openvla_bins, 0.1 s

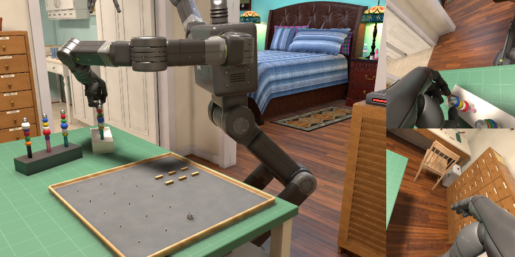R -383 -516 1598, 1 96 27, -97 8 -24, 96, tips 15 -12 123, 21 106 124, 4 106 125, -13 107 122, -28 104 102. L -333 -76 1292, 1 96 27, -26 26 -93, 12, tips 17 -28 107, 18 -66 108, 6 -43 74, -10 -40 66, -21 -39 60. Base. Camera 423, -1 -96 -28

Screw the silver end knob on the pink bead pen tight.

128 128 128 128 128 128 255 128 128 128 128 128 128 128 128 128 128 128 128 128 128 128 128 128 128 128 115 124 32 128 128 128 128 128 128 128 128 128 128 128 128 128 128 128 128 128 128
